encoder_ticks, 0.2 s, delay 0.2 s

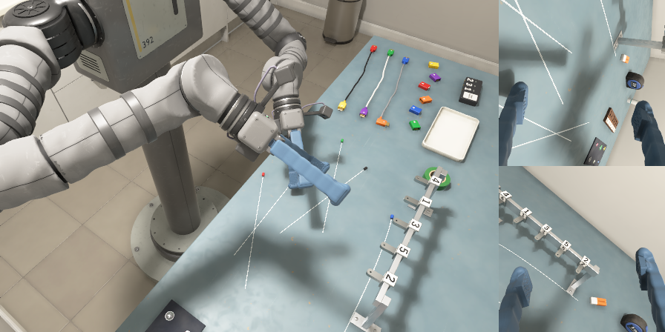R joints 91 57 -85 125 59 -78 -131, 635 -196 287, 88 14 -46, 43 -67 61, 124. L joints 41 21 -57 115 48 -76 -49, 548 -86 88, 57 -59 -57, 33 -47 82, 124. Camera 718 -556 750, -34 53 -78, 84 55 0
3081,2691,1086,3474,2715,1163,561,124,2509,2284,1405,3354,2599,1186,1493,124

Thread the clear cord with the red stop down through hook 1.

3081,2692,1086,3474,2713,1164,561,124,2660,2233,1293,3330,2852,875,1443,124
